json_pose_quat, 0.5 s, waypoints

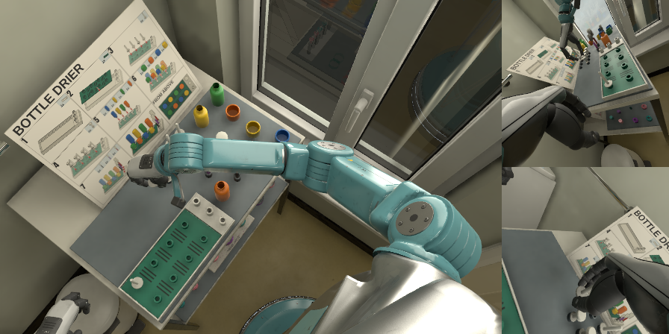R 576 -160 87, 1 0 -100, 94 33 0, 20, tips 15 27 125, 21 62 126, 4 63 125. L 521 165 82, 0 0 -100, -44 90 0, 30, tips 15 -24 125, 21 -69 126, 4 -69 125. Base. Camera 216 -3 1035, 18 -31 -93, -85 -53 1
{"right": {"position": [0.576, -0.160, 0.087], "rotation": [0.003, 0.578, 0.816, 0.000], "gripper": 0.020, "thumb": [0.015, 0.027, 0.125], "index": [0.021, 0.062, 0.126], "middle": [0.004, 0.063, 0.125]}, "left": {"position": [0.521, 0.165, 0.082], "rotation": [0.003, 0.224, -0.975, 0.001], "gripper": 0.030, "thumb": [0.015, -0.024, 0.125], "index": [0.021, -0.069, 0.126], "middle": [0.004, -0.069, 0.125]}, "base": [0.000, 0.000, 0.000]}

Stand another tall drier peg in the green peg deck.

{"right": {"position": [0.490, -0.029, 0.085], "rotation": [0.001, 0.593, 0.805, 0.004], "gripper": 0.005, "thumb": [0.015, 0.033, 0.123], "index": [0.021, 0.057, 0.124], "middle": [0.004, 0.062, 0.125]}, "left": {"position": [0.521, 0.165, 0.083], "index": [0.021, -0.070, 0.126]}}
